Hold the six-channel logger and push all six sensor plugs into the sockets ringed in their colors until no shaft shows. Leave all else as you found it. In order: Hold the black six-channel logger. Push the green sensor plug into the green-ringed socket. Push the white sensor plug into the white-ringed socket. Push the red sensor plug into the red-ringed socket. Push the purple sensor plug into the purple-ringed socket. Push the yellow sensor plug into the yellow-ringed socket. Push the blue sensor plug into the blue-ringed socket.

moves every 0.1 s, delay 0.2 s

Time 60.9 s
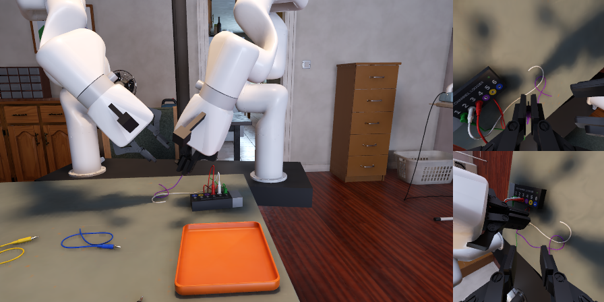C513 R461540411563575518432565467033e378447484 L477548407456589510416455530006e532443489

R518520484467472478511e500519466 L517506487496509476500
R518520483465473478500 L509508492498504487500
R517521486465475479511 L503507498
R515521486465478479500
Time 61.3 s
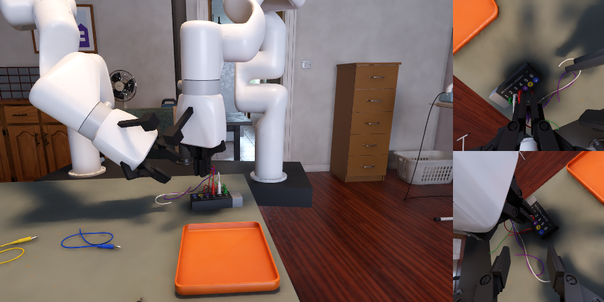C513 R470549403578559520483551415054e378454470 L487548402500600506412497548006e530443486

R512518488469482481504 L500501500
R509514492478488486500
R505507495487494492500
hold
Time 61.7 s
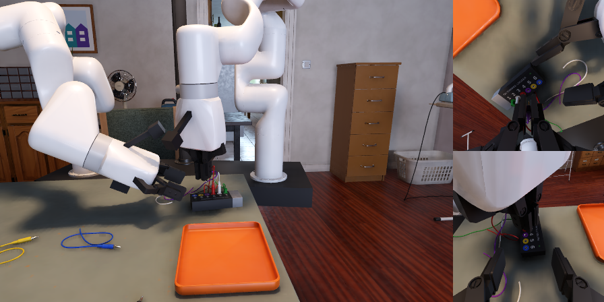C513 R476556398587545521519509402066e376464456 L488550401502600505412499548006e529443485

hold
hold
hold
R502503501 L500503500
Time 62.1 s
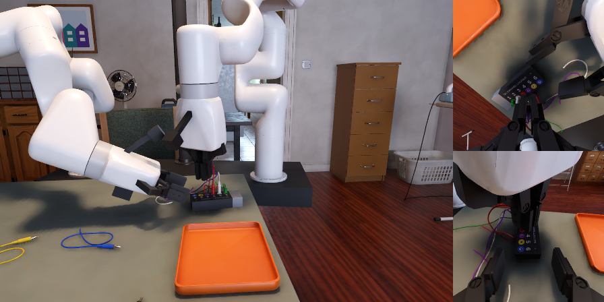C513 R477558398588542521523500403066e375467453 L488550401502600505412499548006e529443485

R504506501500500500495 L500507500
R508511503 L501512501
R509513502499500500492 L500513501
R508512503 L500511500
R505508501500500500500 L500508500
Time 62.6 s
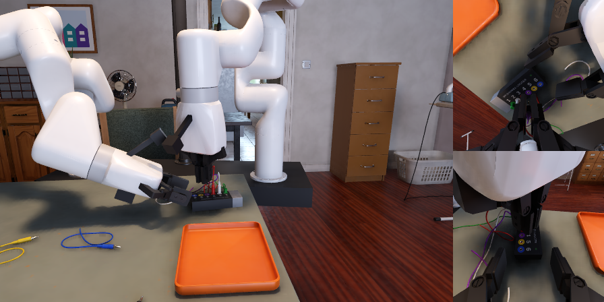C513 R478560398588542521522500403061e376468452 L488552401502600506412499548006e529444483

L500504500
hold
R500500500
R500500500500500500460
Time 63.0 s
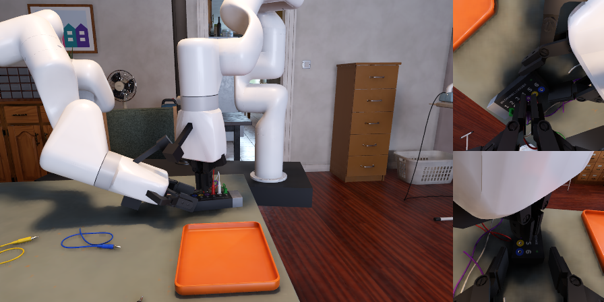C513 R480563399588542521523500403058e377471450 L488556401502600505412499548006e528444482

R500500500500500500460
R500500500500500500460
R500500500500500500460
R500500500500500500490
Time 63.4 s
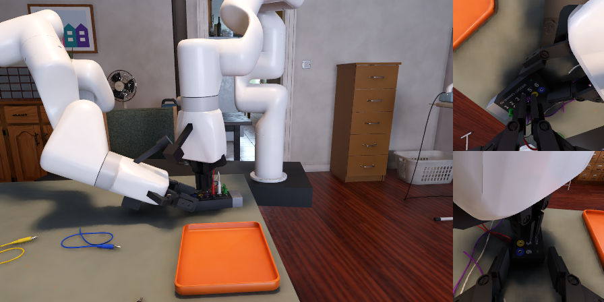C513 R480563399588542521523500403048e377471450 L488556401502600505412499548006e528444482

R500500500500500500490
R500500500500500500490
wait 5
L500501499
L500503499
L500505500
L500506500
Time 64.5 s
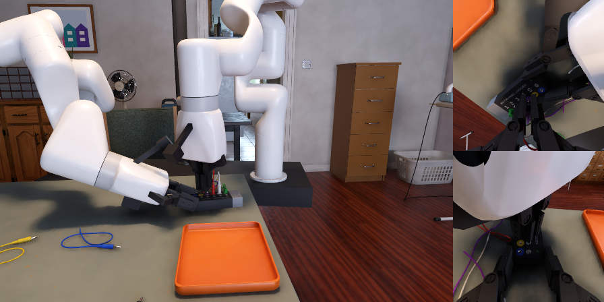C513 R480563399588542521523500403044e377471450 L488556401502600505412499548006e528444482

L500507501
L500507501
L501507501
L501506502
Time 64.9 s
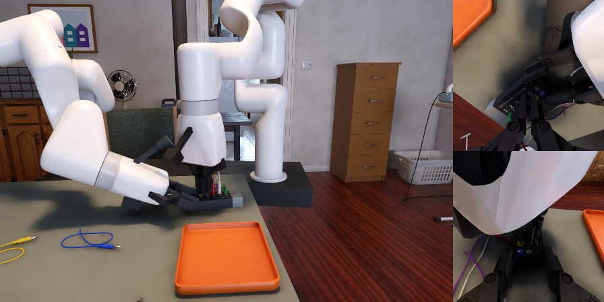C513 R480563399588542521523500403044e377471450 L488558401502600505412499548006e528444481

L501507502
L501507503
L501508503
L502508503
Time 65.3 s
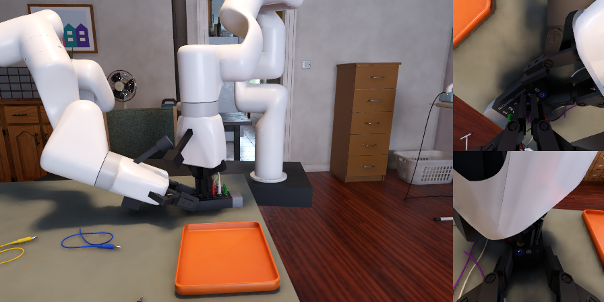C513 R480563399588542521523500403044e377471450 L488559401502600505412499548006e527444480

L502508503
L501504502
L500502501
L500501500
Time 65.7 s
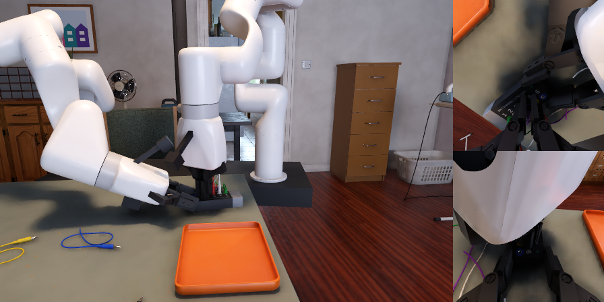C513 R480563399588542521523500403044e377471450 L488560401501600505412499548006e527444480

L500500500
hold
hold
R500500500500500500516 L500500500500500500510
L500500500500500500506
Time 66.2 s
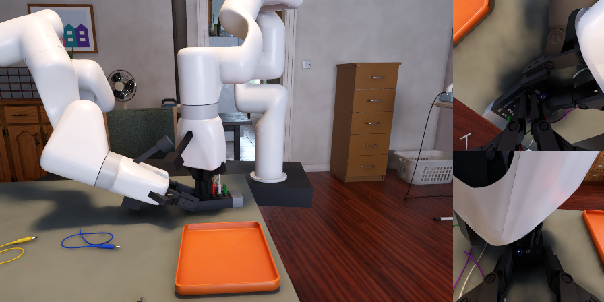C513 R480563399588542521523500403044e377471450 L488560401502600505412499548006e527444480

hold
R500500500
R499499500
R498496499 L499498499
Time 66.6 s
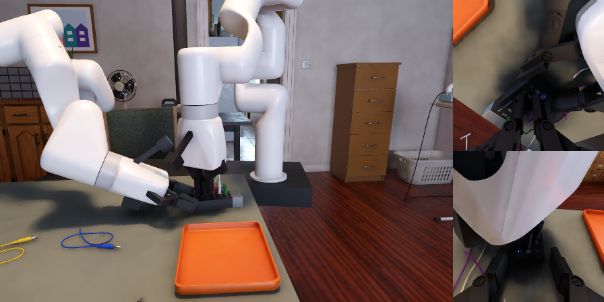C513 R480563399588542521523500403060e377471450 L488560401502600505412499548012e527444480

R495492499 L498495497
R491486498 L497491495
R484482495500499500494 L497483495499502502508
R469477486500498500500 L496468495498508508500
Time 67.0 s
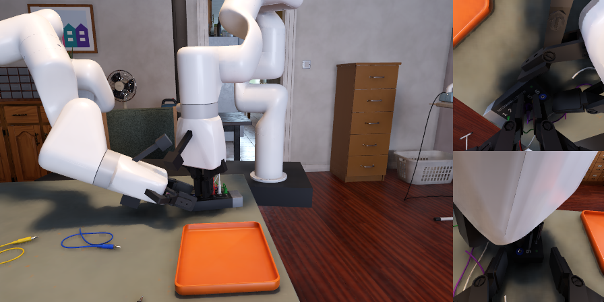C513 R480562398588542521523500403060e377470451 L487559401502600505412499548012e527444480

R454480478500496501488 L502456496495515515520
R443485471500495500500 L518456502491523522500
R443492471501494500482 L536467509488527526520
R441497470501494500500 L551485513484529528500e543505547
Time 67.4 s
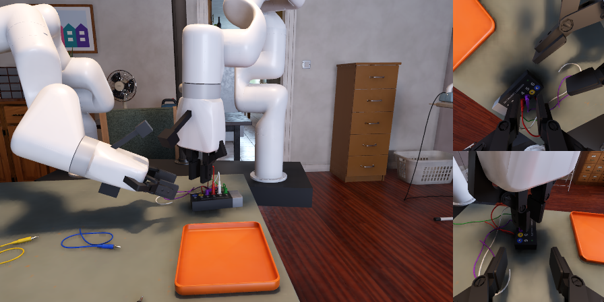C513 R468554393588543522525500403060e372466454 L486547399492600502418492557028e530443487

R438498468500494500494 L554504514481528528519e554510533
R440501470500494500500 L541528513481525525500e556512508
R444501472501493499493 L521542509480522523510e552512485
R443502470501494500500 L508543505483516518500e539510473
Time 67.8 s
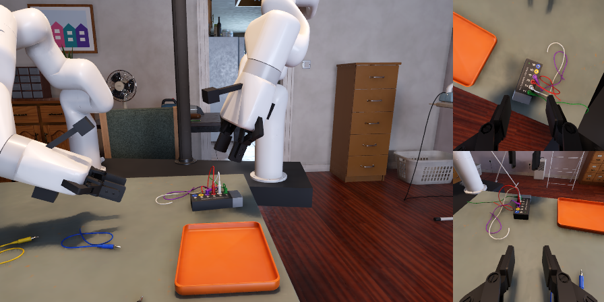C513 R445551381586543529532500405036e365470451 L504539403456589491451485586056e546445505

R440502470501494500496 L504534502487510512500e526507473
R446505472500494499500 L500520501493505506500
R456512478
R476514488501497499500
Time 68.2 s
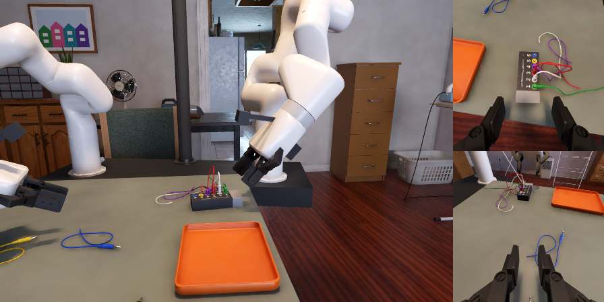C513 R422551368583543536539500408026e358482443 L509554406432572485477498597066e562448498

R490512495 L501500500
R500508500500499500500
hold
hold
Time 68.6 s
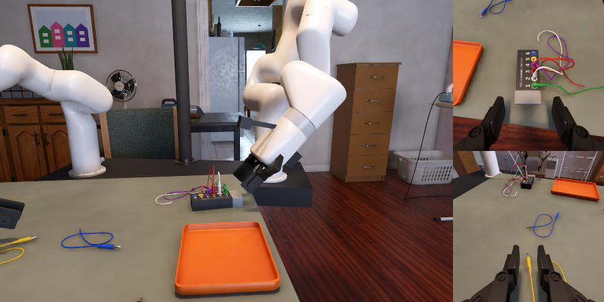C513 R410556362582542539543500410026e356497438 L509556406431571485478500598066e564449496

L500500499
R500500500
hold
R500501500500500500497 L499501500
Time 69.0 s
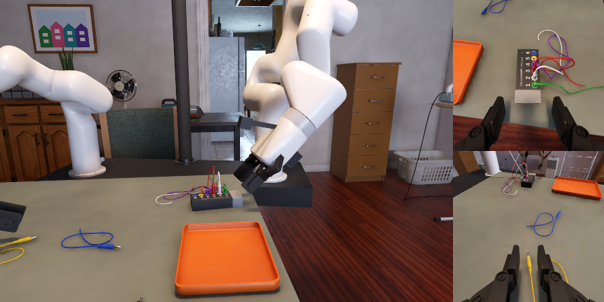C513 R410557362582542539543500410026e356497438 L509556406431571485478500597066e563449496

R500505499 L498504500
R501511500500500500494 L497509500500500500495
R501516500 L495514499
R501517500 L494515498500500500493
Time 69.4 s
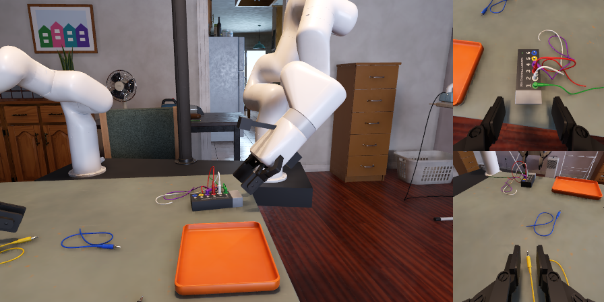C513 R410557362582542539543500410023e356497438 L509557405431571485478500597066e563449495

R500513500 L495512498
R501507500 L497508499
hold
hold
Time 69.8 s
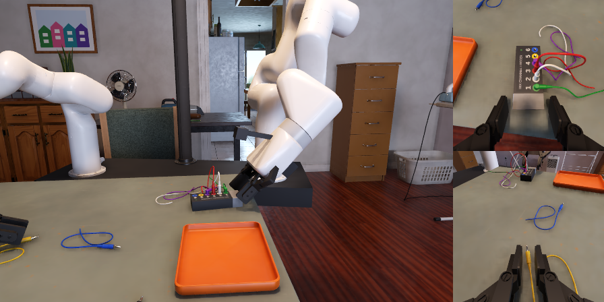C513 R411563362582542539543500410018e356501437 L507562405431571485478499598058e563449488

R500500500500499500493
R500500500500499500482 L500500500499500500460
R500500500500500500500 L500500500499500500460
L500500500500500500460
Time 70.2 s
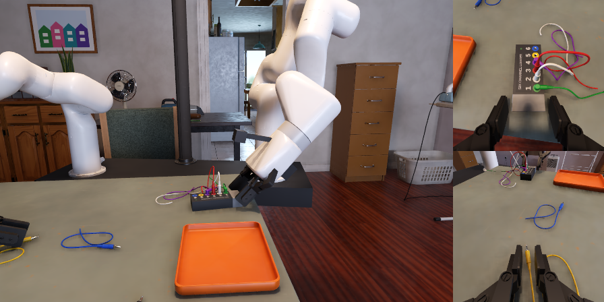C513 R411564362581542540544500410018e356502437 L507563405431571485478499597058e563449487

L500500500500500499460
L500500500500500499490
L500500500500500500490
L500500500500500500490
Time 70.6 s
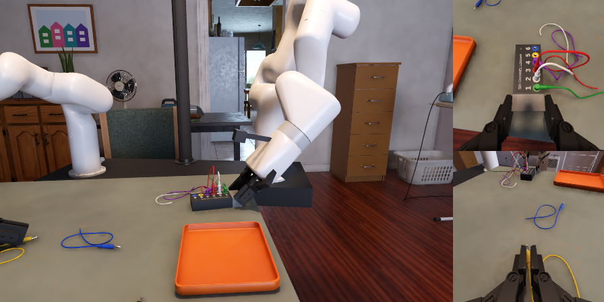C513 R411564362581542540544500410006e356502437 L507563405431571484478500598044e564449488

hold
L500500500
hold
hold
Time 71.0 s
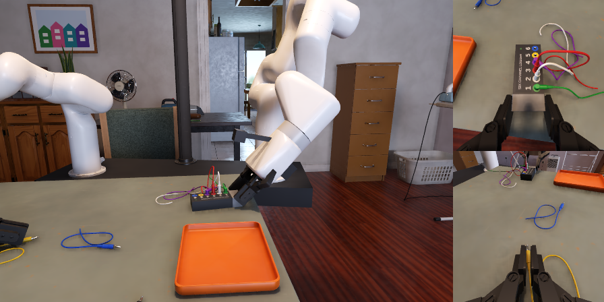C513 R411564362581542540544500410006e356502437 L507563405431571484478500598044e563449488

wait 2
R500495500
R501488502501501501500
R510477509508504507500
R522471518517508515500
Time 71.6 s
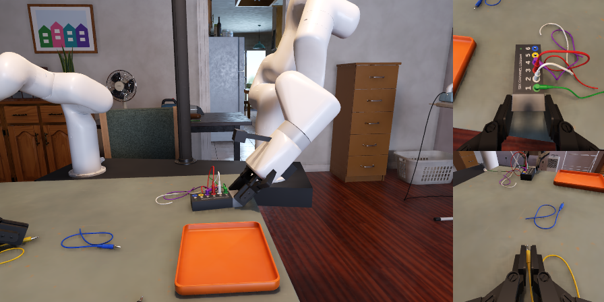C513 R411564362581542540544500410006e356501437 L507563405431571484478500598044e564449488

R537471529526514523500
R542477536531520529500
R544483540533524532500
R546486540532525533500
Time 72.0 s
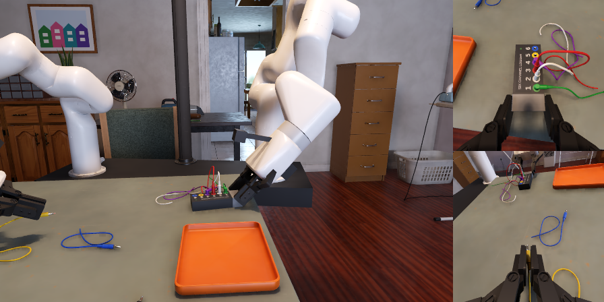C513 R419553369577549541531526409006e360484442 L507563405431571484478500598044e564449488

R547488541531527533500
R547490540529529533500
R547491540527532533500
R549489539525532533500
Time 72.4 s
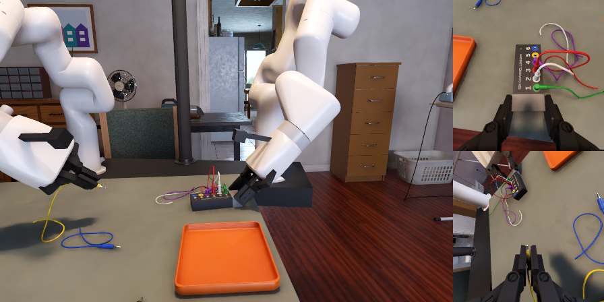C513 R437547385566564541480567428006e373465455 L507563405431571484478500598044e564449488

R550489538524534532500
R550490536522536532500
R553490532519537531500
R557489528517537531500
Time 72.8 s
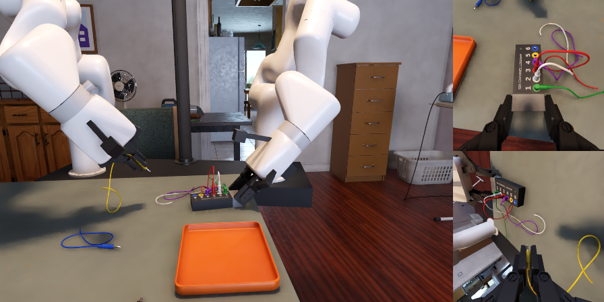C513 R456543402551577539425562475006e383456467 L507563405431571484478500598044e564449488

R555493513514537530500
R548499495512538529500e540525488
R528513475509530522500
R506524461505520514500
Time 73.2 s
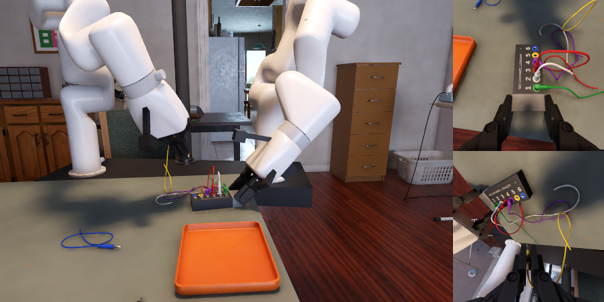C513 R477539413534587536408524531006e394457472 L507563405431571484478500597044e564449488

R491532465503511507500
R493532481
R501524498
R501516500499500500500
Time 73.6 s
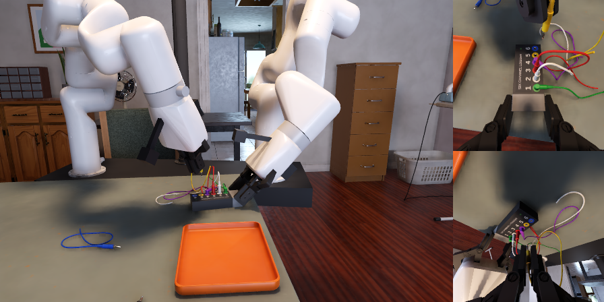C513 R483547400524591535420499560006e404470462 L507563405431571484478500598044e564449488

R499508500
hold
hold
hold
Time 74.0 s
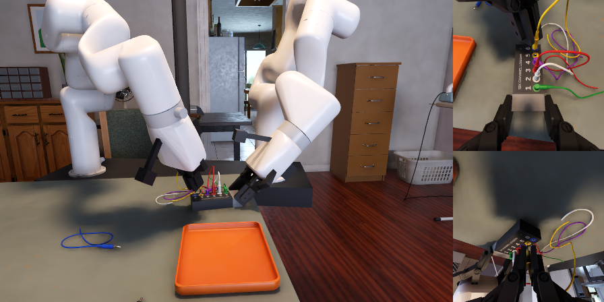C513 R483555400524591535420498560006e405472461 L507563405431571484478500598044e564449488

R500500500
hold
R500501501
R500502501
R500504501
R500505501
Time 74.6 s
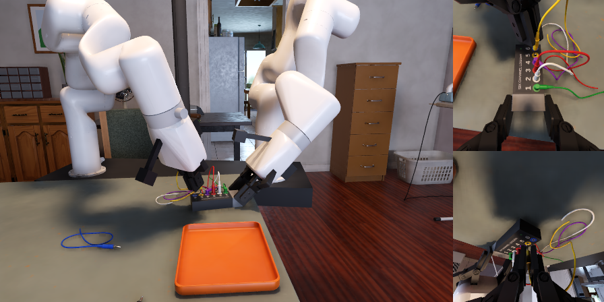C513 R483555400524591535420498560006e405472461 L507563405431571484478500598044e564449488

R500507501
R499507501
R499508501
R499508501
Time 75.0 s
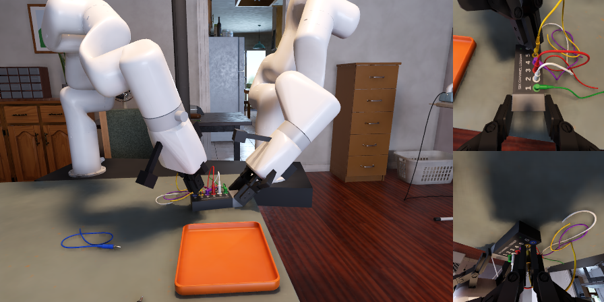C513 R483556400525591534420499560006e406472461 L507563405431571484478500598044e564449488

R498509502
R498510502
R497511503
R497512503
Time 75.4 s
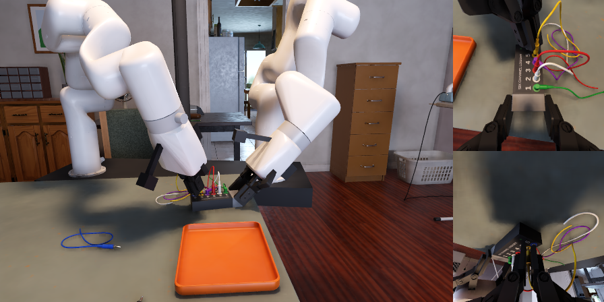C513 R483557400525590534420499560006e405472461 L507563405431571484478500598044e564449488

hold
R497511502
R498509502
R499506501
R499504501
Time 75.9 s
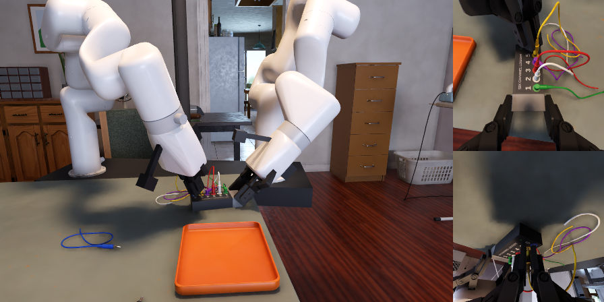C513 R483557400526590534420500560006e405472461 L507563405431571484478500597044e564449488

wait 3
R499502500
hold
R499504501
R498506501
R498508502
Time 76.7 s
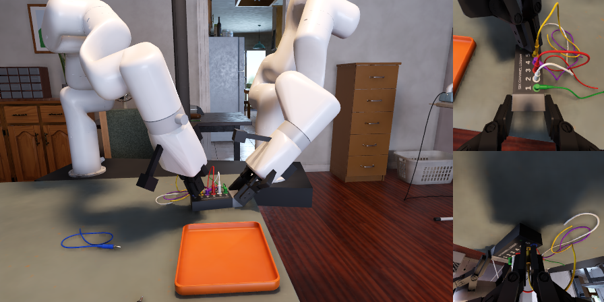C513 R483557400525591535420499560006e406473461 L507563405431571484478500598044e564449488

R497510502
R497512502
R497513503
hold
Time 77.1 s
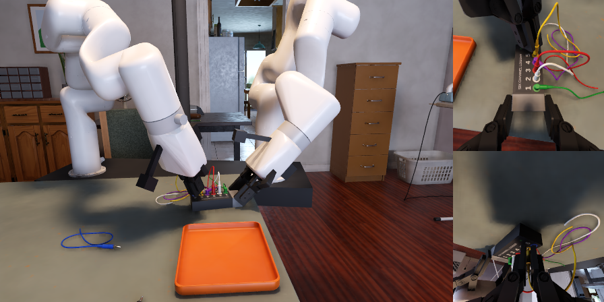C513 R483558400525590534420500560006e405472461 L507563405431571484478500598044e564449488

R497509502
R498507502
R498505501
R499503500
R500501500
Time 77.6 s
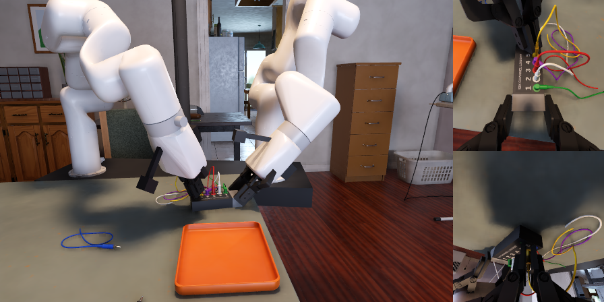C513 R483558400525590534420500560006e405472461 L507563405431571484478500598044e564449488

R500500499
hold
hold
hold
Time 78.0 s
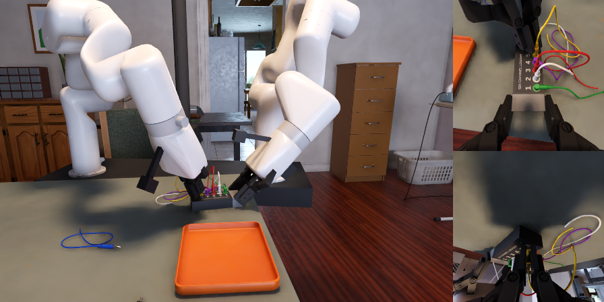C513 R483558400524591535420499560006e406473460 L507563405431571484478500598044e564449488

R499500500500500500510
R499500500500500500506
hold
hold
R500499500
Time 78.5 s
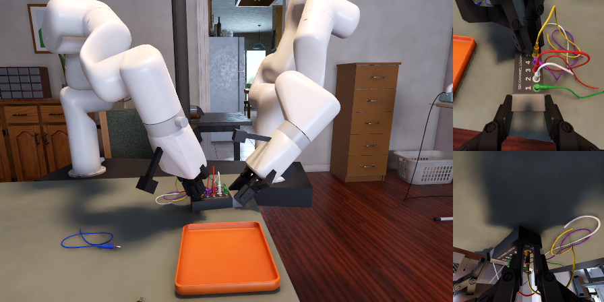C513 R483559400524591535420498560014e406473460 L507563405431571484478500598044e563449488

R499498498
R497496496
R495495493
R490493488498496496500
R486490482494488489500
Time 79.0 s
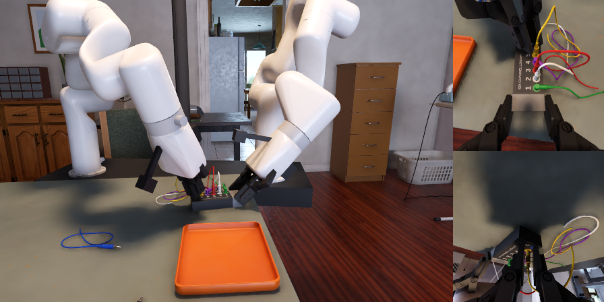C513 R483558399524591535420499560012e406473460 L507563405431571484478500597044e564449488

R481489477488480482503
R480492477482472476500
R479496477478468472503
R478498475475468472500
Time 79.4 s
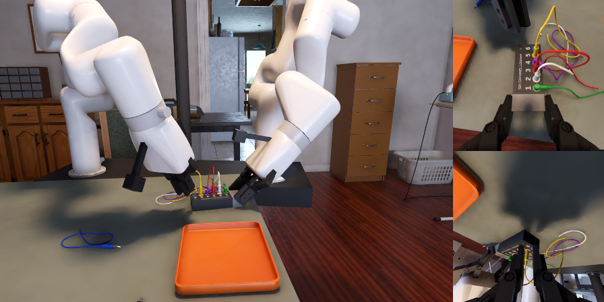C513 R477554392532589532413514547014e401471459 L507563405431571484478500598044e564449488

R478498475472469473500
R479498476469470474500
R477499474466471475504
R477500475465473477500
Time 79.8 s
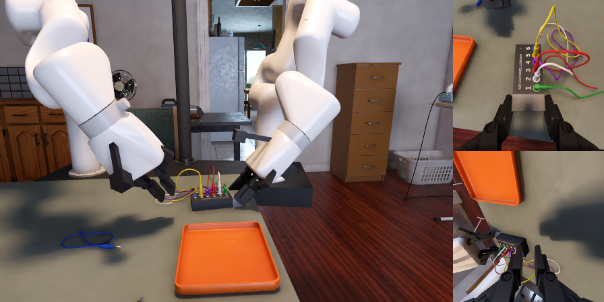C513 R470553383553582522417555495017e389466457 L507563405431571484478500598044e564449488

R478500476463474479500
R477499475461476480500
R478499475459478481504
R478500476457481483500e471512490
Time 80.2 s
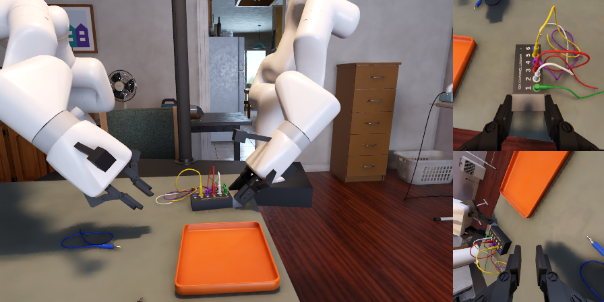C513 R461552372572568510451561439021e377467454 L507563405431571484478500598044e564449488

R479503477459484485500e473515489
R482507480463487488500
R487512486473491492500
R493512493487496496500
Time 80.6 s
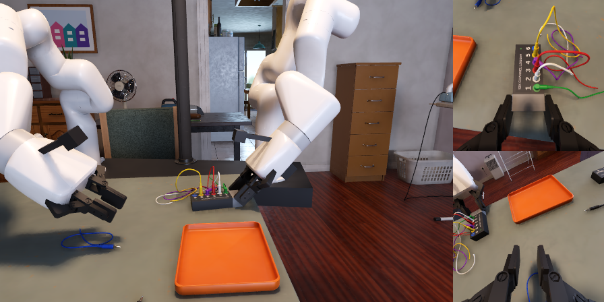C513 R452552362586551498484523404025e366471450 L507563405431571484478500598044e564449488

R500507498496499498500
R501505500
hold
hold
